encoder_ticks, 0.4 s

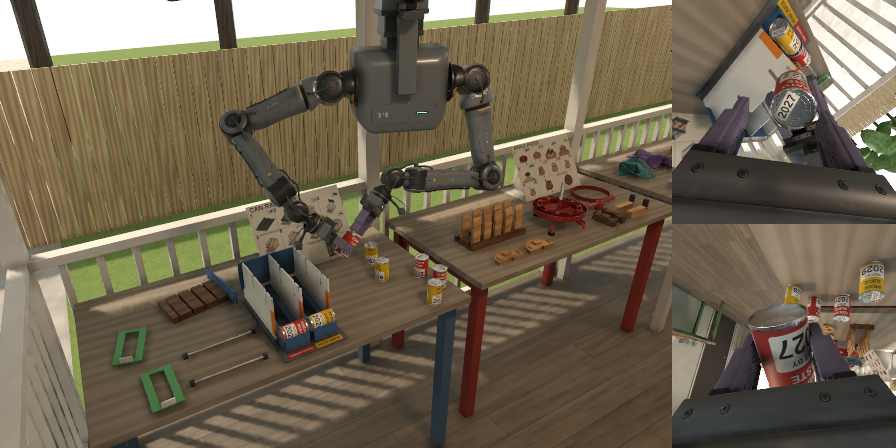R joints 21 76 -64 111 -34 16 2, 311 -239 1067, 6 74 -67, -94 -19 -29, 53. L joints 15 12 -74 112 -9 -59 -30, 277 -192 1113, 33 -63 -70, 74 -28 61, 74. Torso joints 690. Base. Camera 1746 -396 1872, -89 8 -44, 11 99 -4
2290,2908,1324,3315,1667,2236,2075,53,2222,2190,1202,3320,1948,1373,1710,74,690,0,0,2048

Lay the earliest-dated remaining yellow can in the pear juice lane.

2359,2911,1335,3265,1526,2154,2045,42,2204,2204,1094,3334,2016,1259,1715,74,690,0,0,2048
